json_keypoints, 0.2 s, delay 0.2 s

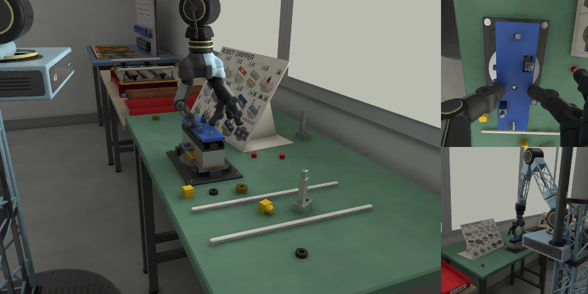R 527 -78 133, 1 1 -100, 99 15 1, 33, tips 0 -26 175, 30 95 176, 0 30 178, -30 95 176. Base. Camera 371 -1009 423, 20 91 -36, 98 -21 1
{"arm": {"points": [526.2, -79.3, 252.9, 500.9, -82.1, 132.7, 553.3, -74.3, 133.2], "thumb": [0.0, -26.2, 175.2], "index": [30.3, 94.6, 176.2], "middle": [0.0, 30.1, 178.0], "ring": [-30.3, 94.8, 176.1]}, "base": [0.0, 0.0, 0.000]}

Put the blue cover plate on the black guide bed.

{"arm": {"points": [526.5, -79.4, 247.1, 508.6, -81.1, 126.9, 546.3, -75.5, 127.2], "thumb": [0.0, -12.3, 170.1], "index": [30.3, 94.4, 176.2], "middle": [0.0, 7.2, 170.2], "ring": [-30.3, 94.7, 176.1]}}
